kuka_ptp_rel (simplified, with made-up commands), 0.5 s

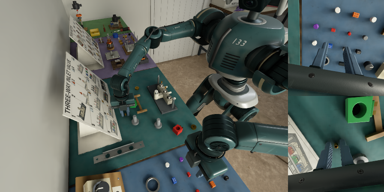R joints 90 2 -113 47 -74 74 -36, 585 -37 15, 0 0 -100, -98 18 0, 18. L joints 122 63 -124 104 -78 82 35, 441 340 132, 0 0 -100, 1 100 0, 34. Torso joints 396. Base. Camera 636 442 617, -22 -67 -71, -94 34 -3

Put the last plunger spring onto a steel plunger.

R: PTP_REL {A1 -0.08, A2 -0.03, A3 -0.01, A4 -0.18, A5 -0.03, A6 -0.03, A7 -0.12}
R: GRIP(8.7)
